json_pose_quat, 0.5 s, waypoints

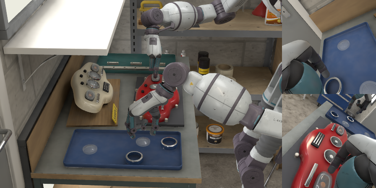R 496 -169 89, 0 0 -100, 0 100 0, 26, tips 21 25 153, 22 90 155, 9 54 93. L 526 364 101, -1 1 -100, -94 -34 1, 33, tips 21 -21 153, 22 -94 155, 8 -54 93. Base. Camera 451 1592 925, 6 -88 -48, -100 -6 -1
{"right": {"position": [0.496, -0.169, 0.089], "rotation": [0.002, -0.002, -1.000, 0.002], "gripper": 0.026, "thumb": [0.021, 0.025, 0.153], "index": [0.022, 0.090, 0.155], "middle": [0.009, 0.054, 0.093]}, "left": {"position": [0.526, 0.364, 0.101], "rotation": [0.001, -0.818, 0.575, 0.006], "gripper": 0.033, "thumb": [0.021, -0.021, 0.153], "index": [0.022, -0.094, 0.155], "middle": [0.008, -0.054, 0.093]}, "base": [0.000, 0.000, 0.000]}

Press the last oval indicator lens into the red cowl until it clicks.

{"right": {"gripper": 0.013, "thumb": [0.021, 0.033, 0.153], "index": [0.023, 0.083, 0.155]}, "left": {"index": [0.022, -0.094, 0.154], "middle": [0.008, -0.055, 0.093]}}
